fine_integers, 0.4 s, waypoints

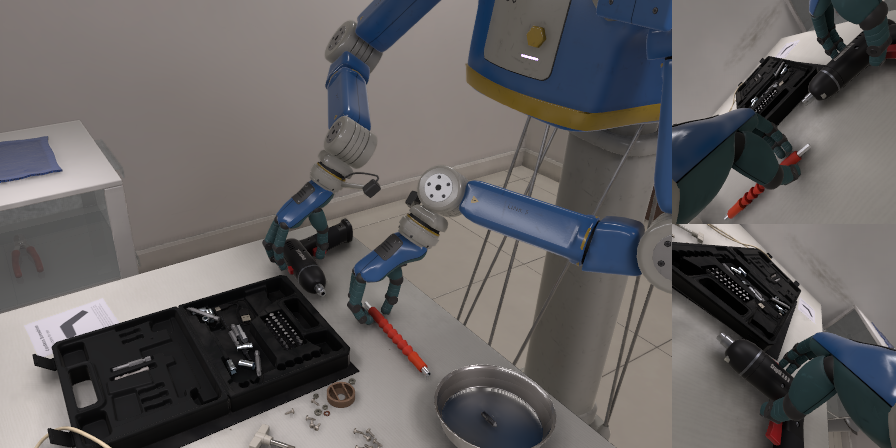R 435 -138 32, -1 1 -100, 100 -1 -1, 58, tips 15 10 125, 22 83 126, 4 83 126. L 375 39 18, 0 0 -100, -100 -3 0, 22, tips 15 -29 124, 21 -65 125, 4 -65 125. Base. Camera 758 751 620, -35 -80 -48, -91 40 0
43546,-13808,3249,-22223,-22085,23,5757,1508,1008,12482,2152,8277,12583,387,8254,12582,37460,3919,1780,-22562,21838,21,2152,1535,-2884,12392,2061,-6547,12497,432,-6525,12509,0,0,0

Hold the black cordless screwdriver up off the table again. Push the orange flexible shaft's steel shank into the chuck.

43538,-13823,2463,-22225,-22083,1,4455,1512,1489,12482,2150,7488,12584,389,7310,12583,37436,3853,1300,-22571,21840,-1,1144,1541,-3270,12390,2160,-5987,12497,433,-5736,12511,18,24,6
